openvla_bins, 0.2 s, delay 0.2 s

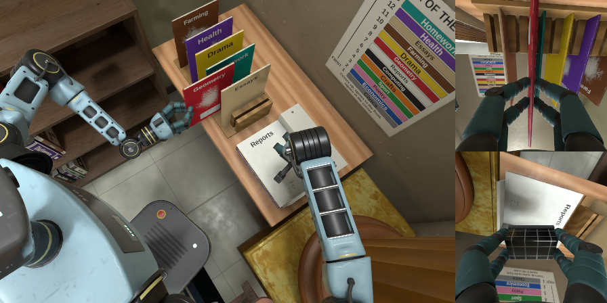R 189 13 738, 14 11 98, -75 -64 18, 67, tips 19 -41 132, 19 42 132, -19 42 132, -19 -41 132. L -130 -138 894, 80 -56 22, -60 -76 25, 0, tips 19 9 130, 19 -7 131, -19 -8 131, -19 8 131. Base. Camera 1724, 3 -31 -95

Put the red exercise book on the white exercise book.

128 128 128 128 128 128 119 128 128 128 129 128 128 128 128 128 128 128 128 112 149 118 119 137 130 1 128 128 128 128 128 128 128 128 128 128 128 128 128 128 128
